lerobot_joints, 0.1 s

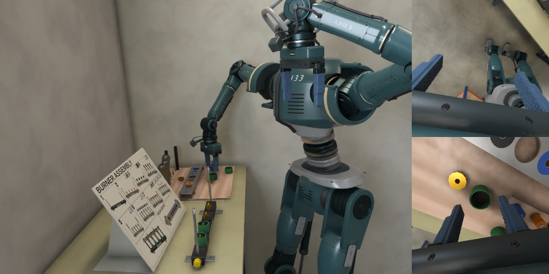R joints 47 105 -95 116 -103 44 5, 206 -497 60, 0 0 -100, 18 -98 0, 54. L joints 146 71 -103 119 127 -115 54, 290 308 475, 1 0 -100, 0 -100 0, 110. Torso joints 479. Base. Camera 842 1045 615, -36 -90 -24, -92 39 -8
{"right_j1.pos": 47.2, "right_j2.pos": 105.3, "right_j3.pos": -94.8, "right_j4.pos": 116.0, "right_j5.pos": -102.6, "right_j6.pos": 43.8, "right_j7.pos": 5.3, "right_grip.pos": 50, "left_j1.pos": 146.4, "left_j2.pos": 70.7, "left_j3.pos": -103.4, "left_j4.pos": 118.8, "left_j5.pos": 126.9, "left_j6.pos": -115.1, "left_j7.pos": 54.5, "left_grip.pos": 100, "t1.pos": 479.0, "forward.pos": 0.0, "left.pos": 0.0, "turn_left.pos": 0.0}

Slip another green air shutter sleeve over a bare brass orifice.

{"right_j1.pos": 46.5, "right_j2.pos": 103.7, "right_j3.pos": -95.6, "right_j4.pos": 115.0, "right_j5.pos": -104.6, "right_j6.pos": 42.8, "right_j7.pos": 7.1, "right_grip.pos": 50, "left_j1.pos": 146.4, "left_j2.pos": 70.6, "left_j3.pos": -103.4, "left_j4.pos": 118.8, "left_j5.pos": 126.9, "left_j6.pos": -115.1, "left_j7.pos": 54.5, "left_grip.pos": 100, "t1.pos": 479.0, "forward.pos": 0.0, "left.pos": 0.0, "turn_left.pos": 0.0}
